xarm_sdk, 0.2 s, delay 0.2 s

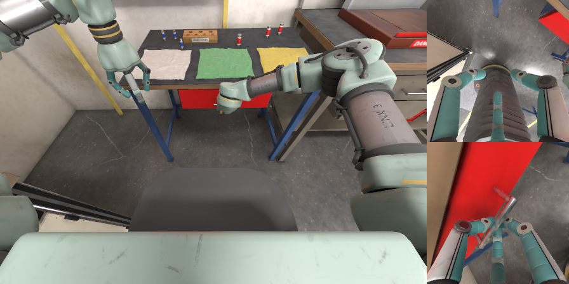R 645 -68 701, 64 0 -77, -77 0 -64, 0, tips 0 -13 145, 5 2 145, -5 2 145. L 489 223 897, 0 0 -100, 87 -50 0, 51, tips 0 34 147, 29 -17 147, -29 -17 147. Base. Head 0 55. Camera 100 -16 1188, 57 1 -82, 0 -100 -1
right.set_servo_cartesian([645.1, -68.4, 701.5, -140.1, 0.1, -89.8])
right.set_gripper_position(0)
right.move_thumb(0.0, -12.7, 145.0)
right.move_index(4.7, 1.7, 144.9)
right.move_middle(-4.7, 1.7, 145.0)
left.set_servo_cartesian([488.7, 222.7, 896.7, -179.9, -0.2, 60.1])
left.set_gripper_position(308)
left.move_thumb(0.0, 34.1, 146.7)
left.move_index(29.0, -16.9, 146.5)
left.move_middle(-29.0, -16.9, 146.5)
base.move(0.0, 0.0, 0.0)
head.move(-0.1, 55.1)

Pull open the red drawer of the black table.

right.set_servo_cartesian([634.8, -67.4, 705.7, -139.9, 0.1, -89.7])
right.set_gripper_position(210)
right.move_thumb(0.0, 13.4, 127.3)
right.move_index(-27.1, -15.5, 113.4)
right.move_middle(27.8, -15.7, 112.6)
left.set_servo_cartesian([487.8, 222.8, 897.3, -180.0, -0.2, 60.1])
left.set_gripper_position(309)
left.move_thumb(0.0, 33.8, 146.2)
left.move_index(29.3, -17.0, 146.6)
left.move_middle(-29.3, -17.0, 146.6)
